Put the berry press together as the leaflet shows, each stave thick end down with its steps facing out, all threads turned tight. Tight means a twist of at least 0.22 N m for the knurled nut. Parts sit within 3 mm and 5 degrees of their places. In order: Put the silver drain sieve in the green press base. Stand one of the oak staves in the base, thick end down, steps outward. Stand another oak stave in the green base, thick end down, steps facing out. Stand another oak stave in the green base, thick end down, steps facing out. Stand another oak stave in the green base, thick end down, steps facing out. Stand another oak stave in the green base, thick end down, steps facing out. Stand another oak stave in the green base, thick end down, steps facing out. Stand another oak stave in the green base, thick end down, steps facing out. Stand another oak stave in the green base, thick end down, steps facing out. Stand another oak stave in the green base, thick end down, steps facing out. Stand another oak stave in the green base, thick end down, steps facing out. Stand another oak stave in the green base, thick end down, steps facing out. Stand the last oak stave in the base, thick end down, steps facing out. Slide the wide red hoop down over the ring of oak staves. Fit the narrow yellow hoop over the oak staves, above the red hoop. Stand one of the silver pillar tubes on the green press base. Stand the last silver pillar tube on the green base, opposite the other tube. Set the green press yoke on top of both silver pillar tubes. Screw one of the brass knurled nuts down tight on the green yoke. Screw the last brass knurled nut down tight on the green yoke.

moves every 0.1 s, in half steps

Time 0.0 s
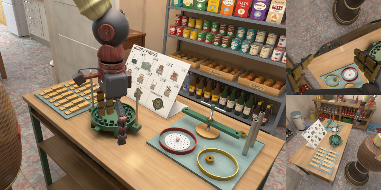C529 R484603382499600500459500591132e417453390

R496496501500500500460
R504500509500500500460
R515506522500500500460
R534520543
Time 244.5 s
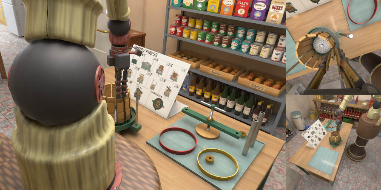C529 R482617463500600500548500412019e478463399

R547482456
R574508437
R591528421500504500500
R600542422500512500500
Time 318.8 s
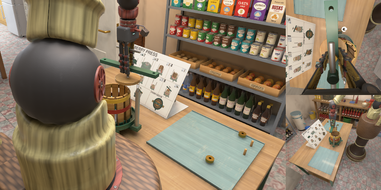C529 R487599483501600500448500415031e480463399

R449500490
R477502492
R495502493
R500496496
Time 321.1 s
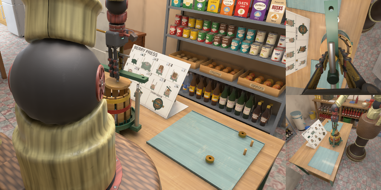C529 R478603481500600500448500414031e475463400

R489492494
R491490493
R491490493
R491492493
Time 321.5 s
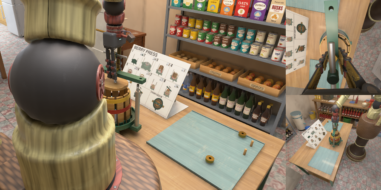C529 R475604480500600500448500414031e474463399

R491492493
R491492493
R491490493
R493492494
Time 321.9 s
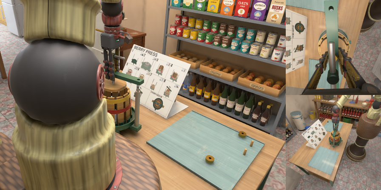C529 R473605479500600500448500414031e473464399

R499494496
R501496497
R501496497
R500496496
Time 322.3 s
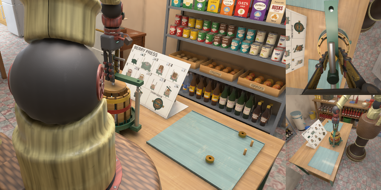C529 R473606479500600500448500414031e473464400

R500496496
R500496496
R500494496
R501492497
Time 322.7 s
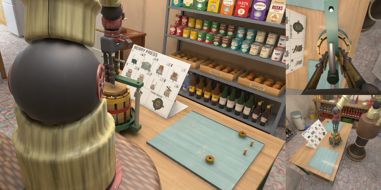C529 R473608479500600500448500414031e473465401

hold
hold
hold
R499494496
R499502496
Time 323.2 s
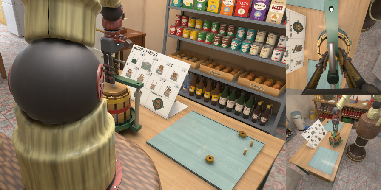C529 R473609479500600500448500414031e473466401

R500512496
R501512497
R501508497
R501508497500500500517
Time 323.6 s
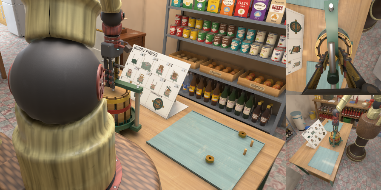C529 R473614479500600500448500414031e473469404

hold
hold
hold
hold
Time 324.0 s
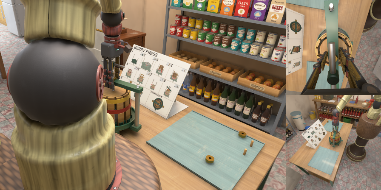C529 R473614479500600500448500414045e473469404

hold
R500494496
R500474496
R500452496
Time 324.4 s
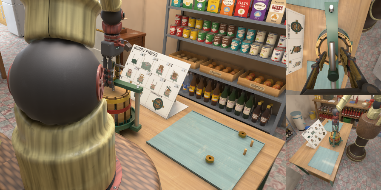C529 R473611479500600500448500414048e473468403

R500426496
R500412494
R500404496
R502410495
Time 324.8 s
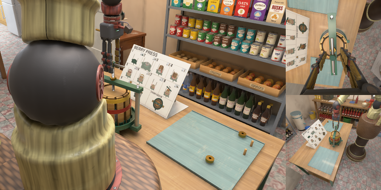C529 R473592479500600500448500414048e473459395

R510426487
R525446475
R553470460
R581494443500498500500
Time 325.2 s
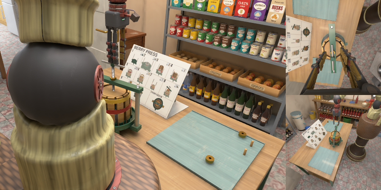C529 R482583473500600500449500414048e476452387

R599522435500492500500
R608540436500484500500
R609556438499478498500
R606564441499472498500
